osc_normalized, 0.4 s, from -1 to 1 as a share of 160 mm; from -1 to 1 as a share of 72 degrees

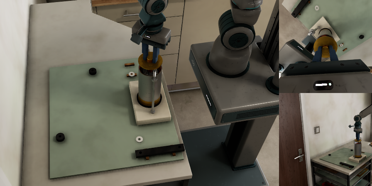R 382 77 249, 0 0 -100, 80 -60 0, 23. Base. Camera 580 893 1059, -13 -63 -76, -98 19 0

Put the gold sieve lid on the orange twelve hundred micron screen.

[-0.003, 0.001, -0.084, 0.000, 0.000, 0.000, 0.99, 0.000, 0.000, 0.000]
